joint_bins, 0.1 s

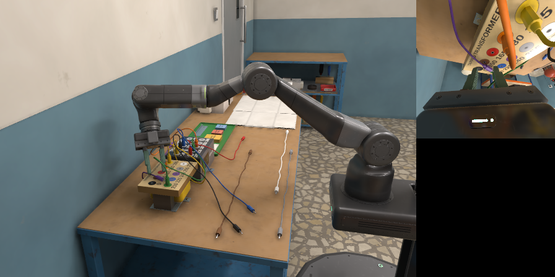R joints -14 67 22 34 101 77, 726 234 125, -29 50 -82, -86 -51 0, 35. Torso joints 322. Base. Camera 294 1139 628, 25 -89 -38, -96 -26 -3

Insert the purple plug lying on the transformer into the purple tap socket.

127 128 130 128 127 127 81 128 128 128 128
